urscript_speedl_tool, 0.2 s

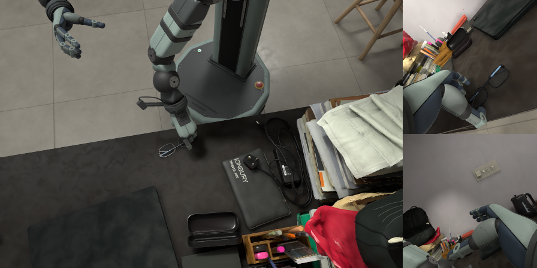R -261 617 490, 92 5 -40, -37 -30 -88, 81, tips 13 -10 103, 18 89 104, 3 90 105, -11 90 102. L -52 908 349, 0 100 0, -50 0 87, 41, tips 13 -4 98, 13 -78 103, 5 -37 63, -9 -34 56. Camera 937, 0 93 37, 100 0 0

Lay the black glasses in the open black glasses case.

speedl(in_tool([0.000, 0.000, 0.000, 0.00, 0.00, 0.00]), a=5) # right
rq_move(0) # right
set_thumb([0.000, 0.000, 0.000]) # right
set_index([0.000, 0.000, 0.000]) # right
set_middle([0.000, 0.000, 0.000]) # right
set_ring([0.000, 0.000, 0.000]) # right
speedl(in_tool([-0.003, 0.001, 0.033, 0.00, 0.00, 0.00]), a=5) # left
rq_move(155) # left
set_thumb([0.001, -0.010, -0.007]) # left
set_index([0.000, 0.024, -0.025]) # left
set_middle([0.000, 0.000, 0.000]) # left
set_ring([0.000, 0.000, 0.000]) # left
